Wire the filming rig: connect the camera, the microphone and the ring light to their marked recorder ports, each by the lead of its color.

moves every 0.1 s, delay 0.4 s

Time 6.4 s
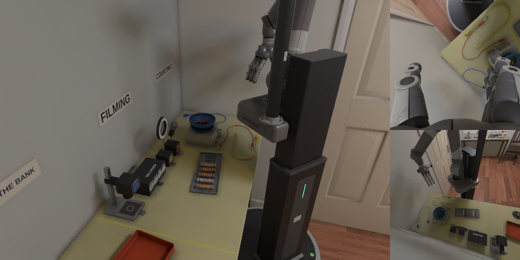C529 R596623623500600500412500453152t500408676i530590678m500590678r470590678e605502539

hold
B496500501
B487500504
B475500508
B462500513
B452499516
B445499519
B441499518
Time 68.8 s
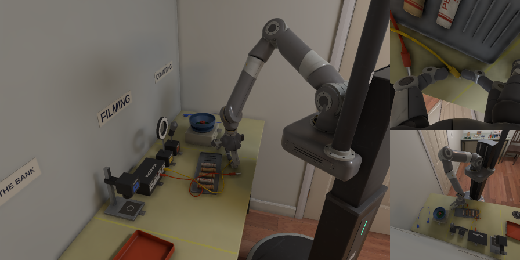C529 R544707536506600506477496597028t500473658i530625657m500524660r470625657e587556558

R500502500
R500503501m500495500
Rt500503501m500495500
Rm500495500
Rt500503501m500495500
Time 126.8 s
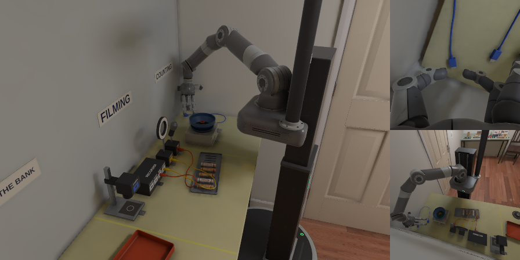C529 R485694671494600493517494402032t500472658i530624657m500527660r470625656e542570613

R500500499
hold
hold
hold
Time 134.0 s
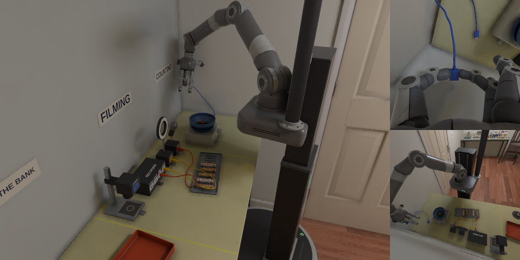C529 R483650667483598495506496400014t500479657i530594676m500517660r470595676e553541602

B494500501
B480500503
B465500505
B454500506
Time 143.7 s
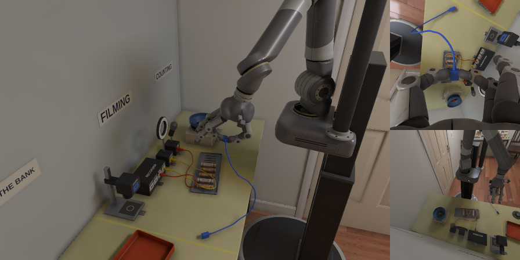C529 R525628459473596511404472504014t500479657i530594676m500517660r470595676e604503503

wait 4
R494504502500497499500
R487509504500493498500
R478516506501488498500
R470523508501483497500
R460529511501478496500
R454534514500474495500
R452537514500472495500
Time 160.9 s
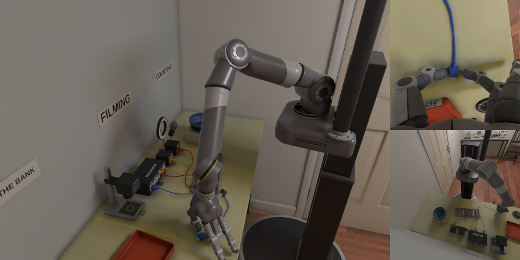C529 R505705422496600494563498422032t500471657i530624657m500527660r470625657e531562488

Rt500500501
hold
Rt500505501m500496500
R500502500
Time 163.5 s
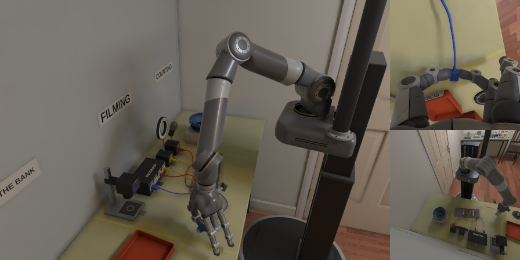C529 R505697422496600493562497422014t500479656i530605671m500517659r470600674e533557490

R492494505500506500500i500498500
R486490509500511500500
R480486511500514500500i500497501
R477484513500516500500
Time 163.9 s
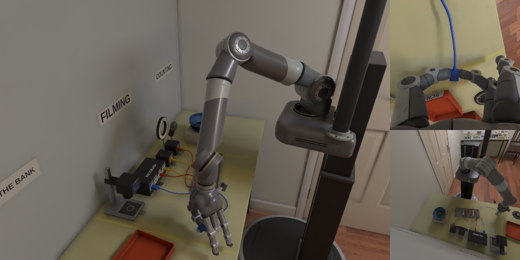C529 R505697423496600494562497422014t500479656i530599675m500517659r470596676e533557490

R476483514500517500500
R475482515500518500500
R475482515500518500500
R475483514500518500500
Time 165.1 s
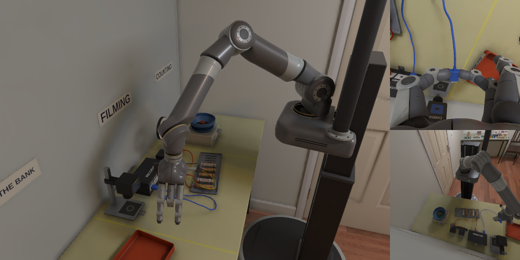C529 R477677439492600497496497400014t500479656i530595676m500517659r470595677e536549499

R485503506500504500500
R483509506
R483511506
R488509504
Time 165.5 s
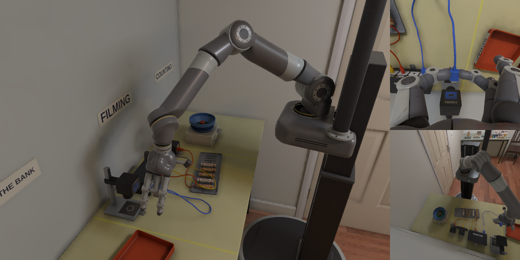C529 R467671445491600499473496404014t500479656i530595676m500517659r470595677e536548500

R494505502
R498501501
hold
R500500500
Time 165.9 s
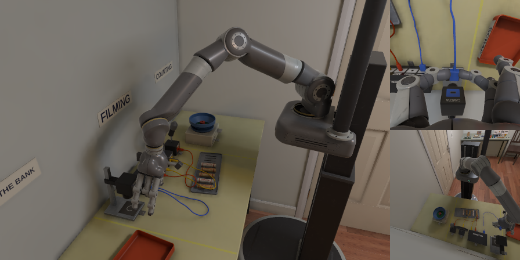C529 R459675447492600499470496405014t500479656i530595676m500517659r470595677e533554500

hold
R499500500
R492500503500500499500
R485499505499501498500
R483499505499501498500
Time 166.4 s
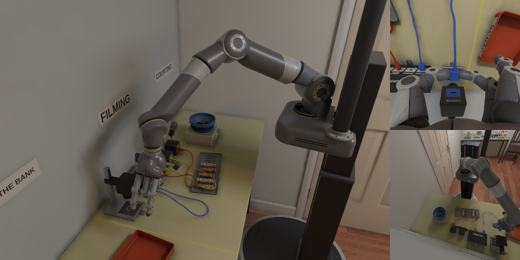C529 R458676447491600499471496405014t500479656i530595676m500517659r470595677e532556500

R486500505
R492500503
R497500501500500500500
R500499500
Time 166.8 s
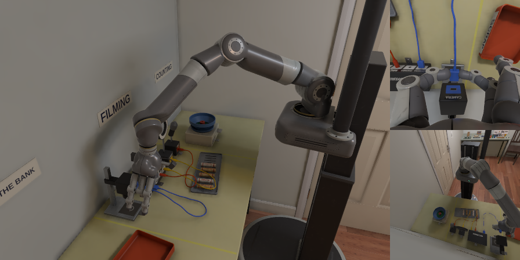C529 R454675449493600498470496405014t500479656i530595676m500517659r470595677e530559500

hold
hold
hold
R499500500
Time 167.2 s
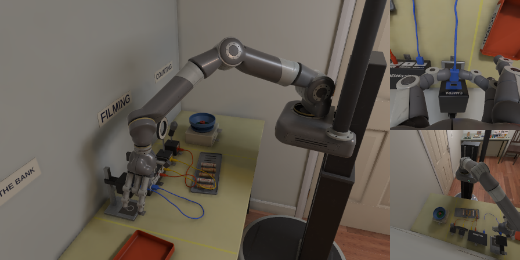C529 R451676450494600498470496405014t500479656i530595676m500517659r470595677e529562500

R497500501
R496500502
R495499502
R495500502
R495500501
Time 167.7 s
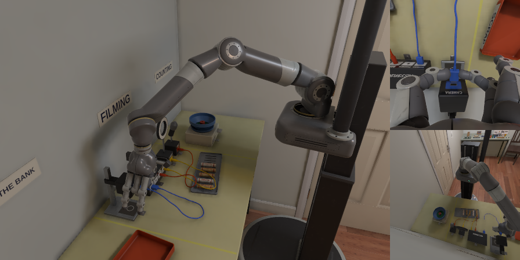C529 R451675450494600498470496405014t500479656i530595676m500517659r470595677e529562499

R494500502
R494500502
R500500500
hold
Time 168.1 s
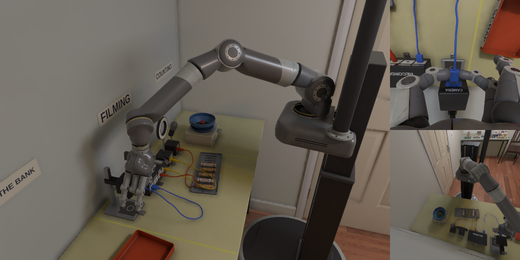C529 R449675450494600498470496405014t500479656i530595676m500517659r470595677e528564499

hold
hold
hold
hold
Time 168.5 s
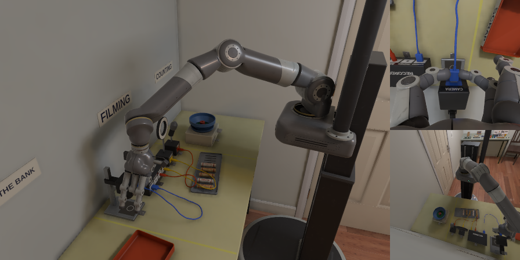C529 R448675451494600498470496405014t500479656i530595676m500517659r470595677e528564499

R499500500499500500500
R497500501498500500500
R495500502497500501500
R494500502496500501500
hold
R494500502501499500500
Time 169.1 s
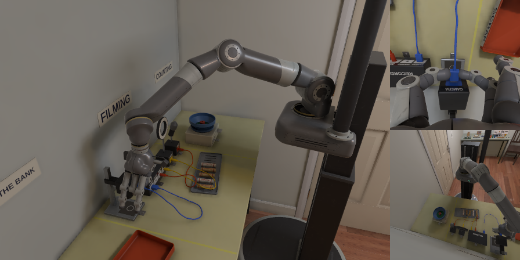C529 R448675450494600497469495405014t500479656i530595676m500517659r470595677e528564499

R494500501503499500500
R494500501503500500500
R495500501503500499500
R494500501503500499500
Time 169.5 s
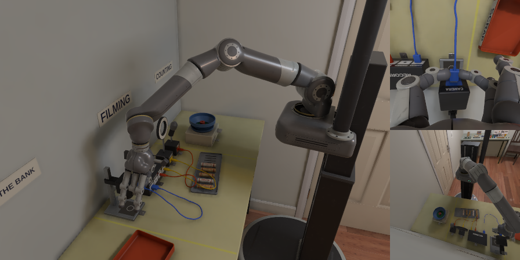C529 R448675450493600493469492405014t500479656i530595676m500517659r470595677e528564502

R494500501504500499500
R495500502504499499500
hold
R495500502499499501500
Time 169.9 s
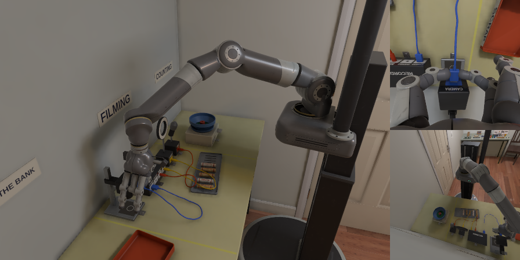C529 R448675451494600498469496405014t500479656i530595676m500516659r470595677e528565499

R495500502497500501500
R494500502497500501500
R494500502498499501500
hold
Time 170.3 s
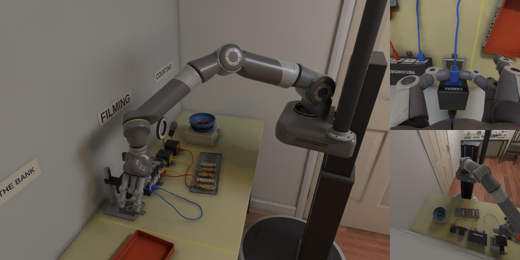C529 R448675451496600502469501405014t500479656i530595676m500516659r470595677e528566496

hold
hold
R492500503
R490500503
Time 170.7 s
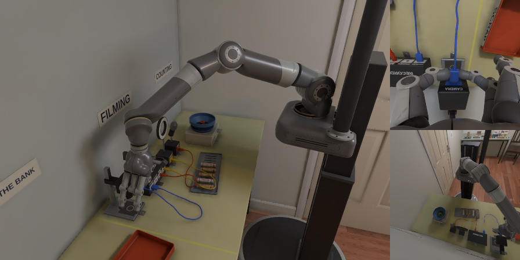C529 R448675451494600498469497405014t500479656i530595676m500516659r470595677e528565499

R488500504
R490500503
R488500503
R487500504
R498501500500500500500
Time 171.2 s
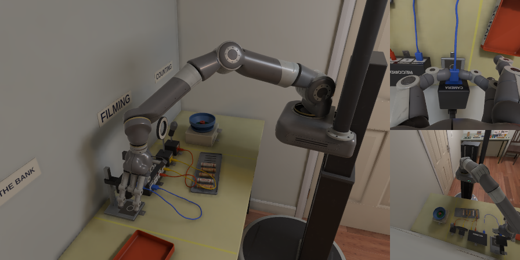C529 R447675451494600498470496405014t500479656i530595676m500516659r470595677e528566499

R499500500
hold
hold
hold
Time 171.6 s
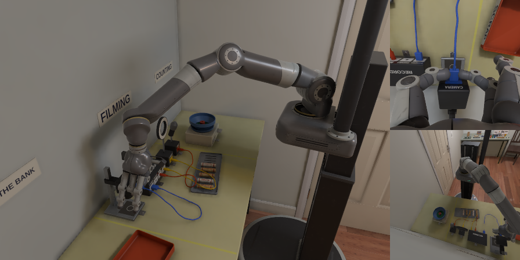C529 R447676451495600498470496405014t500479657i530595676m500516659r470595677e527567498

hold
R498500501500500501500
R499500501
R500500500
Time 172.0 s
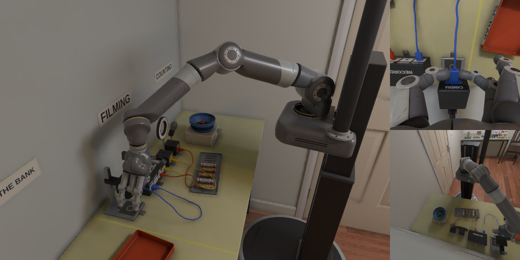C529 R447675451495600498470496405014t500479657i530595676m500516659r470595677e528566499

hold
hold
R498500501
R497500501
R496500502
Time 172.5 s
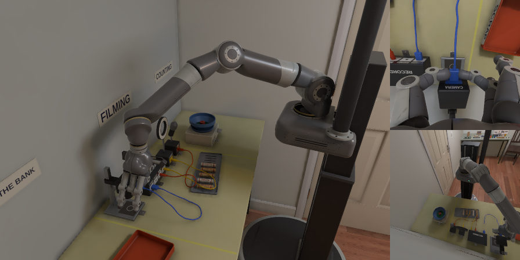C529 R447675451494600498470496405014t500479657i530595676m500516659r470595677e528565499

hold
hold
R498500501t500509496m500485492
R499500500t500501500m500499500
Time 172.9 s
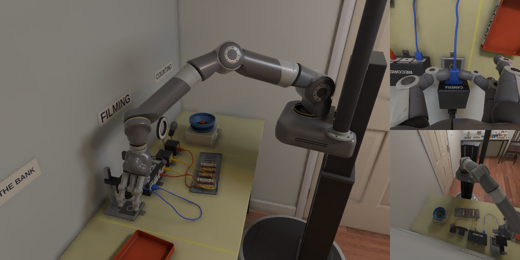C529 R447675451494600498470496405014t500479657i530595676m500516659r470595677e528565499

Rt500498500m500501500
Rt500497500m500502500
Rt500496500m500503500
Rt500493500i500508496m500508500r500508496
Ri500519490m500508500r500517491
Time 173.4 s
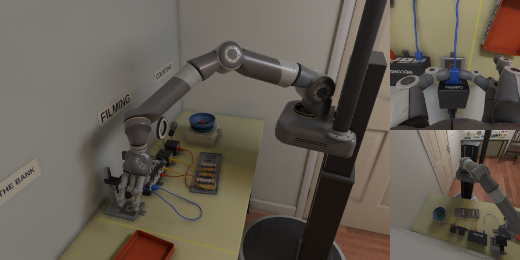C529 R447675451494600498470496405016t500478657i530595676m500517660r470595677e528565499

Rt500497501i500520488r500517490
Ri500516489m500502500r500514491
Ri500506495r500507495
Ri500506495r500507494
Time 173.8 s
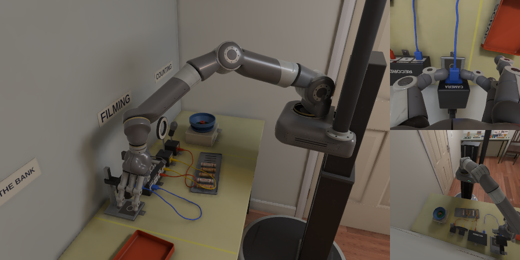C529 R446676451494600498470496405027t500473657i530599674m500523660r470599675e528565499

Rr500505496
Rr500505496
Ri500506495r500506495
R501499500t500497500i500505496m500504500r500505496
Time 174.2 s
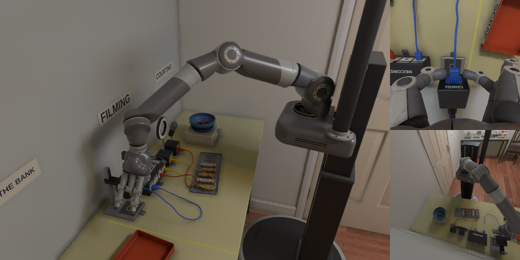C529 R446676451494600498470496405033t500471658i530614666m500526660r470615665e528565499

R503494500t500491503i500505496m500512506r500505496
R505489499t500487511i500505496m500518516r500505496
R508486498t500485516i500505496m500514515r500505496
R511485497i500505495m500508510
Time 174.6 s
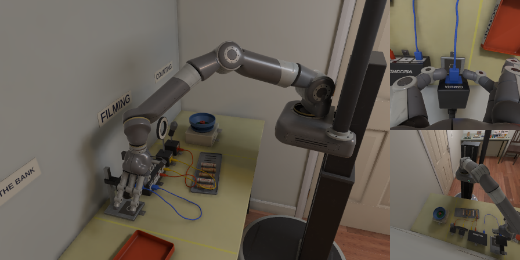C529 R446676451494600498470496405033t500471658i530616664m500526660r470618663e528565499

R517486495501500501500m500502503
R524488492501500502500i500504496r500502498
R533487489502500503500i500503497
R540484487503500504500t500501499i500503497
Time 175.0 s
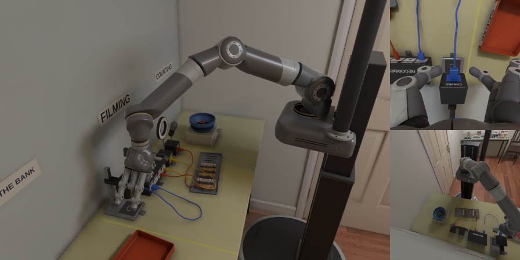C529 R449671450494600498470496405065t500456670i530621660m500545675r470623658e529561499

R545482485503500505500t500500499
R547481485503500505500i500503497
R547481485503500505500i500503497
R546482485503501504500i500503497
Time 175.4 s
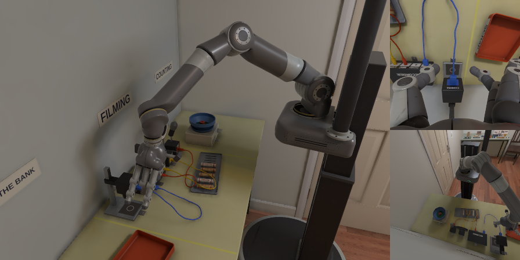C529 R461665446489599500470497405070t500452675i530620661m500546677r470623659e535549499

R542483486503500504500i500503497
R536485488502500503500i500503497
R527489491502500502500
R518494495i500505496
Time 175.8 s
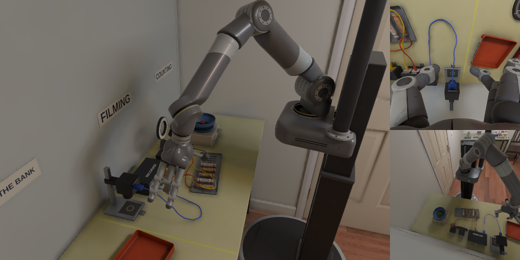C529 R482656439481598504470498405070t500452674i530618663m500546677r470623659e549532494

R508497497501500500500i500506495
R502499499i500505496
Ri500505496
Ri500505496
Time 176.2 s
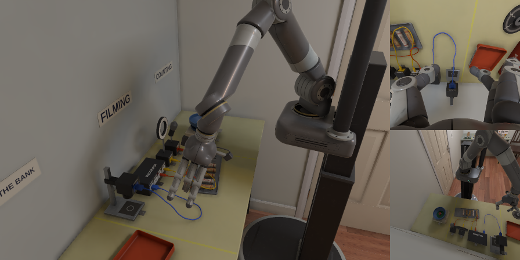C529 R496651435476597507470500405070t500452674i530616665m500546677r470623659e561523490

Ri500505496
hold
hold
Ri500502498
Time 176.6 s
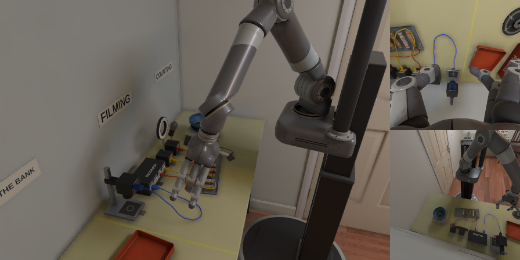C529 R497650434476597508470500405070t500452674i530621661m500546677r470623659e562522490

hold
hold
hold
hold
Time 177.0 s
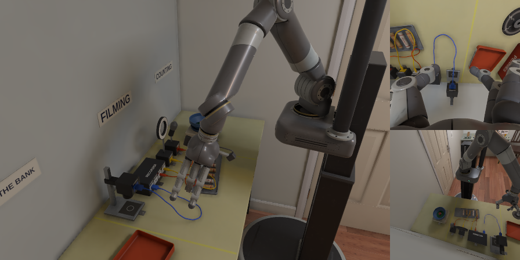C529 R497650434476597508470500405070t500452674i530623659m500546677r470623659e562522490

hold
hold
hold
hold
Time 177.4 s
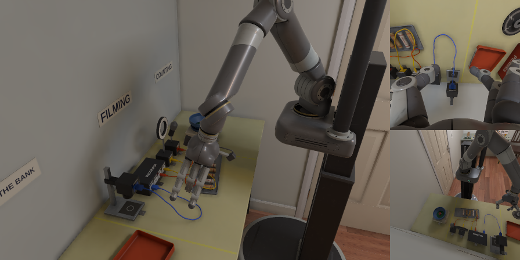C529 R497650434476597508470500405070t500452674i530623659m500546677r470623659e562522490

done
